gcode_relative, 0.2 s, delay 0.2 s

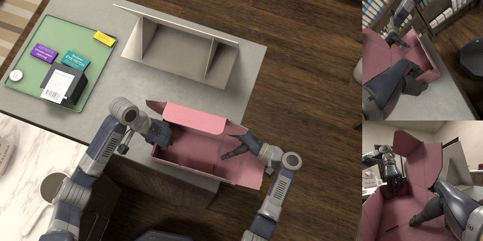R 551 -131 927, -14 85 -51, 72 44 53, 96, tips 20 -8 125, 23 101 125, 4 107 126, -13 107 122, -28 105 102. L 502 82 930, 1 12 -99, 7 99 12, 8, tips 16 -38 124, 21 -60 124, 5 -61 123, -13 -61 121, -27 -61 108. Base. Camera 190 -58 2096, 33 6 -94, 19 -98 0

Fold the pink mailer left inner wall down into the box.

T2 G91 G1 X-0.3 Y-0.6 Z9.5 A-6.8 B0.3 C0.0 S33.2
T2 M100 (thumb) -1.0 6.1 0.9
T2 M100 (index) 0.0 -8.9 1.1
T2 M100 (middle) 0.0 -7.9 1.3
T2 M100 (ring) 0.0 -3.4 1.0
T2 M100 (little) 0.0 -4.4 1.1
